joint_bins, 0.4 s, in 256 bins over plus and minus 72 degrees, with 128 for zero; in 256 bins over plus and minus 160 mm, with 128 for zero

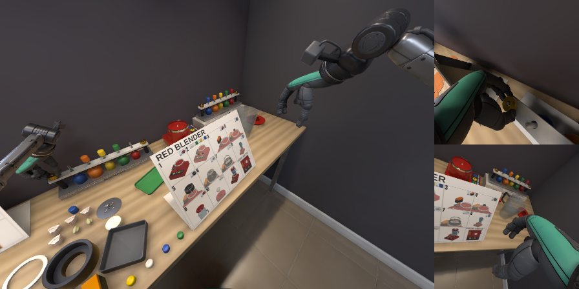R joints 85 61 -57 110 76 -84 31, 498 -218 366, -1 1 -100, 97 26 -1, 63, tips 15 7 125, 24 85 125, 6 85 125, -10 40 66, -22 39 59. L joints 51 52 -29 49 19 -89 87, 485 663 110, 1 -1 -100, 23 -97 1, 22, tips 15 -28 124, 24 -65 125, 6 -66 124, -10 -40 62, -21 -39 56. Torso joints 323. Base. Head 0 36. Camera 111 0 571, 78 0 -63, 0 -100 0

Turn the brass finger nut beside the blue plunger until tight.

128 128 128 128 128 128 128 167 128 128 128 128 128 128 128 128 128 128 128 128 128 128 128 108 144 133 151 145 148 104 21 128 128 128 128 128 128 128 128 128 128 127 125 127 127 126 128 128 128 128 128 128
